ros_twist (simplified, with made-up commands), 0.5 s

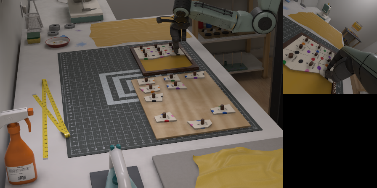R 312 -387 38, 0 0 -100, -69 -73 0, 0, tips 20 44 148, 22 70 150, 8 54 76, -14 52 67. Base. Camera 1790 1010 795, -60 -67 -44, -73 68 -5

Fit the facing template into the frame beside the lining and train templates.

twist: {linear: {x: -0.003, y: -0.004, z: -0.003}, angular: {x: 0.00, y: 0.00, z: 0.02}}
gripper: {position: 0.000}
thumb: {thumb_x: 0.000, thumb_y: 0.000, thumb_z: 0.000}
index: {index_x: 0.000, index_y: 0.000, index_z: 0.000}
middle: {middle_x: 0.000, middle_y: 0.000, middle_z: 0.000}
ring: {ring_x: 0.000, ring_y: 0.000, ring_z: 0.000}
cmd_vel: {linear: {x: 0.000, y: 0.000}, angular: {z: 0.000}}
